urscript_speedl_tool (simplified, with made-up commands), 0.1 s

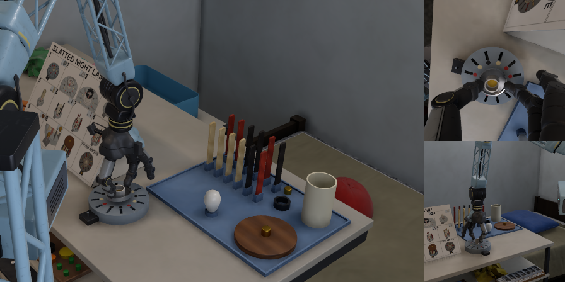R -194 984 1432, -3 100 0, 54 2 84, 41, tips 0 -34 176, 30 95 176, 0 31 177, -30 95 176. Base. Camera 1053, 3 51 86, 100 -5 0

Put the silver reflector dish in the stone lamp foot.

speedl(in_tool([0.006, 0.006, 0.014, 0.00, 0.00, 0.00]), a=5)
rq_move(212)
set_thumb([0.000, 0.000, 0.000])
set_index([0.000, 0.000, 0.000])
set_middle([0.000, 0.000, 0.000])
set_ring([0.000, 0.000, 0.000])
set_base([0.000, 0.000, 0.00])
